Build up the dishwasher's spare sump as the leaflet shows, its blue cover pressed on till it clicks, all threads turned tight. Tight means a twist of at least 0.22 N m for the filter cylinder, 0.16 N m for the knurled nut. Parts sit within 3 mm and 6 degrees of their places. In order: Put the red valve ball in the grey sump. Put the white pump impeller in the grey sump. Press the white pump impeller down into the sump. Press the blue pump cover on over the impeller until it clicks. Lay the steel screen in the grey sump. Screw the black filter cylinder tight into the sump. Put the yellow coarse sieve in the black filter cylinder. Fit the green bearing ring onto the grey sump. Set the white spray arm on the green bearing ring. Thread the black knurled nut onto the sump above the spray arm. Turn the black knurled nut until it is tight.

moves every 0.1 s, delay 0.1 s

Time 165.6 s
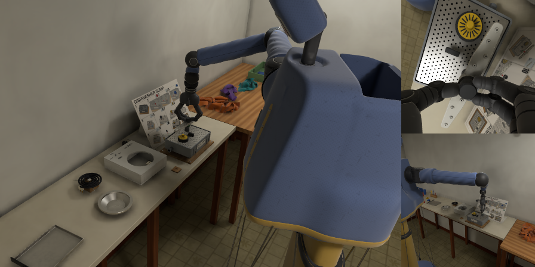C531 R501743685497600502404497526019t500476658i515517660m485517659e603615676

R501499497500546499500
R500499497500546500500
R501499498500543500500
R501499498500537500500
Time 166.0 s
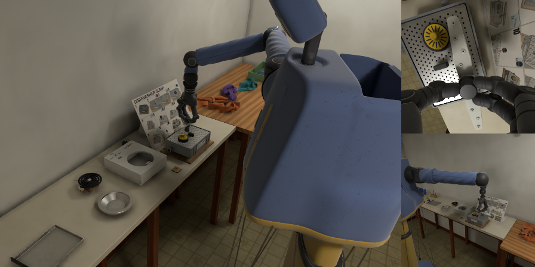C531 R501743685500600503442498581019t500476658i515517660m485518659e601615676

R501499498500524500500
R500499498500510500500
Re496506500
hold
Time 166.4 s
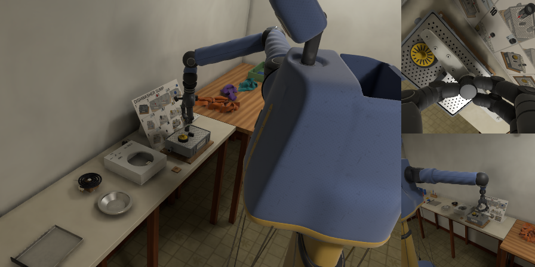C531 R501743685501600503475498597019t500476658i515517660m485518659e600615676

Re497506500
hold
hold
Ri500494497m500495498
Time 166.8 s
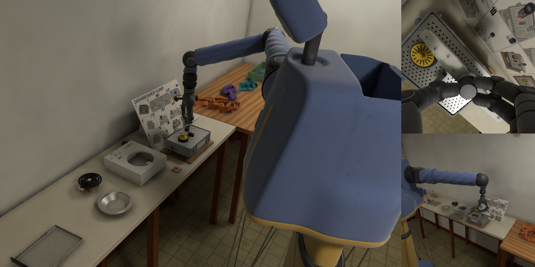C531 R501743685501600503475498597019t500476658i515517660m485518659e600616676

R501499498500499500500t500503499i500497499m500497499
R501499498500498500500t500499500i500501500m500501500
R500499498500495499500t500498500i500502500m500502500
R500499498500486499500t500497500i500503500m500503500
R500498498499475499500t500496500i500504500m500504500
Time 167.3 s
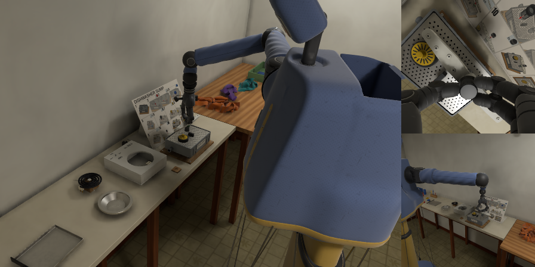C531 R501743685502600503471498596021t500475658i515519660m485519659e600616676

R501498498499465499500t500495500i500507500m500507500
R501498498499458499500t500498500m500508500
R501497499499455499500m500505501
R501497499499453499500i500502500m500502501
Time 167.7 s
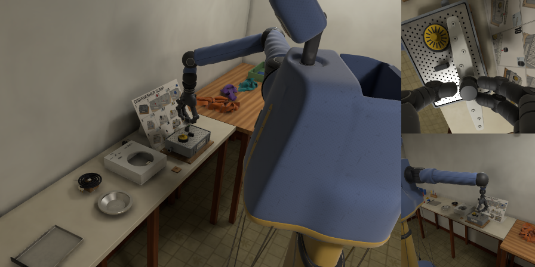C531 R501743685502600502430500571032t500471658i515525660m485525659e600616676

R501498499499453499500
R501498499499454499500
R501498498499454499500
R501498498499454500500
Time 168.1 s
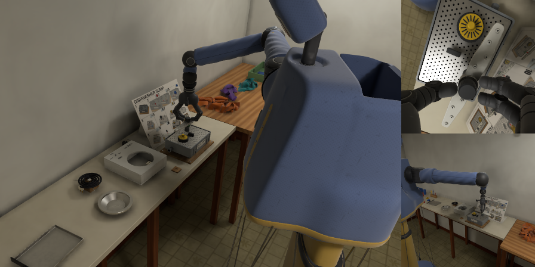C531 R501743685501600501401501517033t500471658i515527660m485528660e600616676

R501498499499454500500
R502498499499453499500
R500498499499453499500
R501499499500452500500e498504500
